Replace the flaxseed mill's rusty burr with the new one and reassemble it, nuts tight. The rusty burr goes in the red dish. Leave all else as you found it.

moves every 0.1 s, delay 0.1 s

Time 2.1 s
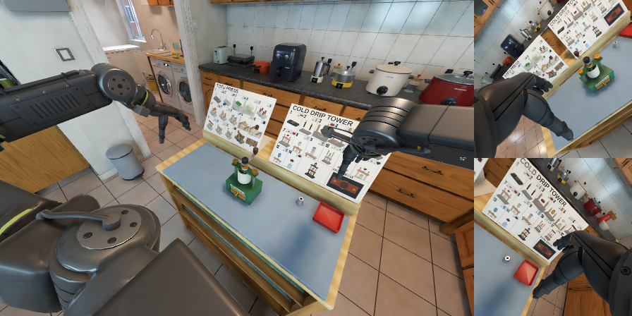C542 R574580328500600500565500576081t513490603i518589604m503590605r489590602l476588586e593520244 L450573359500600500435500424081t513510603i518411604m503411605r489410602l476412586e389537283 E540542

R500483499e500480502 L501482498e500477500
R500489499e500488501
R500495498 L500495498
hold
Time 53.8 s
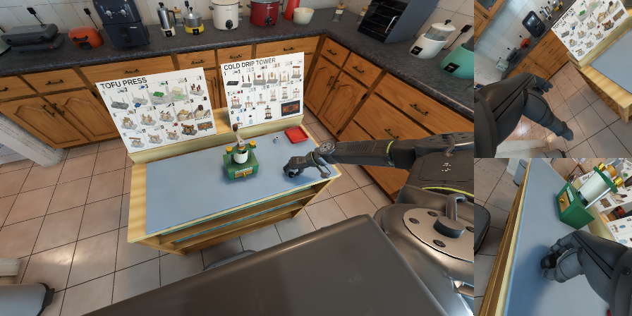C554 R563665344500600500402500522023t513521605i520557606m505556606r491536547l482535543e608567296 L362570261500600500529500404081t513510603i518411604m503411605r489410602l476412586e393533169 E483554

Rt500493500i500507500m500507500r500500502l500499503
Rt500495499i500506499r500499503
Ri500504499r500498506l501499505
Rt500499500
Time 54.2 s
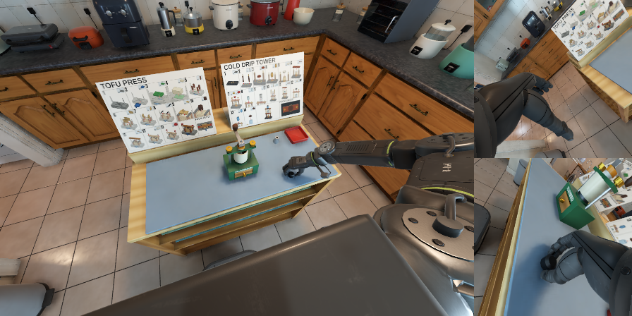C554 R563665344500600500402500522034t512516605i520563606m505563606r491535549l481534545e608567296 L362570261500600500529500404081t513510603i518411604m503411605r489410602l476412586e393533169 E483554

Ri500499500r500500503l500500502
Ri500499500r500500502l500500501
R500492499l500500501
R500478499r500500502
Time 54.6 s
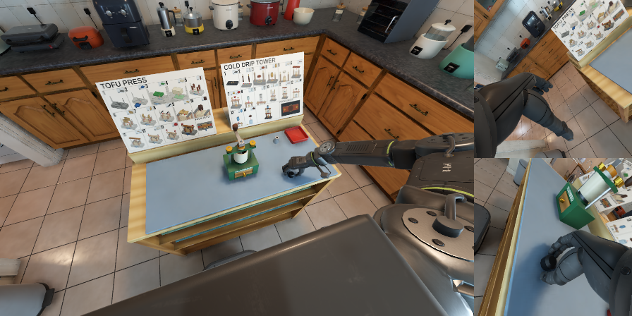C554 R563665344500600500402500522036t512515605i520564605m505564606r491534553l482534548e608567296 L362570261500600500529500404081t513510603i518411604m503411605r489410602l476412586e393533169 E483554

R500460499500498500500
R500442499500495500500l500500501
R500431499500492500500
R501424499499490500500
